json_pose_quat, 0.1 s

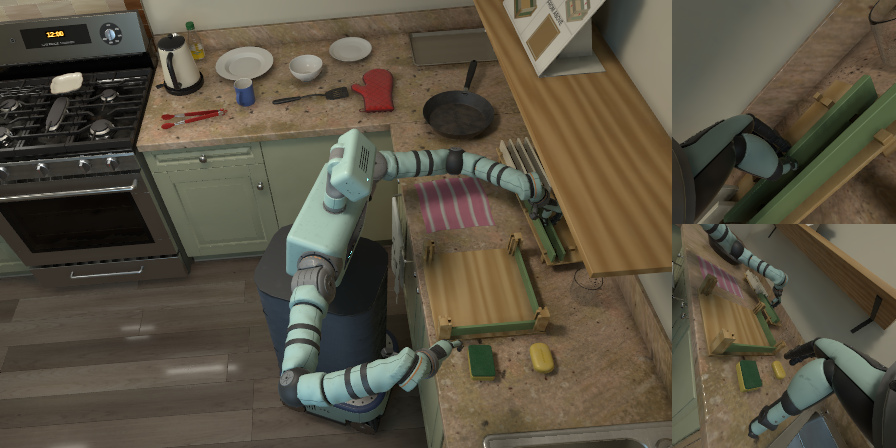R 450 -353 1142, 11 19 -98, 51 83 22, 81, tips 13 -10 103, 18 89 104, 3 90 105. L 661 301 993, 0 1 -100, -90 -44 0, 1, tips 12 -32 104, 18 -45 106, 1 -46 105. Base. Camera 508 -1023 2421, -27 60 -76, 94 34 -7
{"right": {"position": [0.450, -0.353, 1.142], "rotation": [0.029, 0.269, 0.957, 0.108], "gripper": 0.081, "thumb": [0.013, -0.010, 0.103], "index": [0.018, 0.089, 0.104], "middle": [0.003, 0.090, 0.105]}, "left": {"position": [0.661, 0.301, 0.993], "rotation": [0.003, -0.849, 0.528, 0.001], "gripper": 0.001, "thumb": [0.012, -0.032, 0.104], "index": [0.018, -0.045, 0.106], "middle": [0.001, -0.046, 0.105]}, "base": [0.000, 0.000, 0.000]}

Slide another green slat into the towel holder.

{"right": {"rotation": [0.029, 0.269, 0.957, 0.107]}, "left": {"position": [0.661, 0.301, 1.005], "rotation": [0.003, -0.850, 0.527, 0.001], "gripper": 0.000, "thumb": [0.019, -0.070, 0.078], "index": [0.015, -0.016, 0.088], "middle": [0.005, -0.032, 0.097]}}
